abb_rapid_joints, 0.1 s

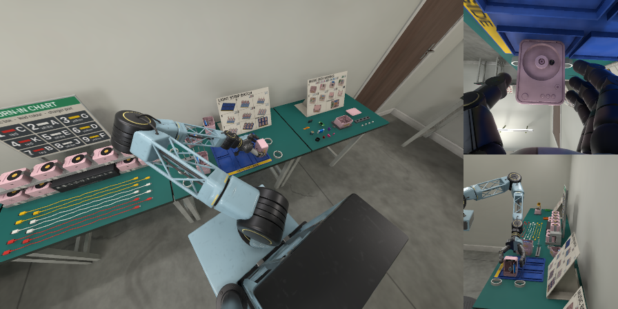R joints -31 72 -57 130 8 6 3, 452 -368 887, -17 -79 -59, 98 -22 0, 100, tips 0 -63 176, 30 61 178, 0 61 178, -30 60 178. Torso joints 553. Camera 1 161 1696, 49 -34 -80, -57 -82 0
MoveAbsJ [-31.4,71.6,-57.5,129.9,7.8,5.8,2.8], vmax, fine, tool0;
g_MoveTo 100.2;
Set_thumb [0.0,-62.9,175.9];
Set_index [30.3,60.7,178.3];
Set_middle [0.0,60.6,178.3];
Set_ring [-30.3,60.4,178.2];
Set_torso [552.8];

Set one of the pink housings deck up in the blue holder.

MoveAbsJ [-36.9,80.6,-59.0,128.5,4.7,8.8,12.9], vmax, fine, tool0;
g_MoveTo 100.9;
Set_thumb [0.0,-63.3,175.9];
Set_index [30.3,61.1,178.3];
Set_middle [0.0,61.0,178.2];
Set_ring [-30.3,60.7,178.2];
Set_torso [554.9];
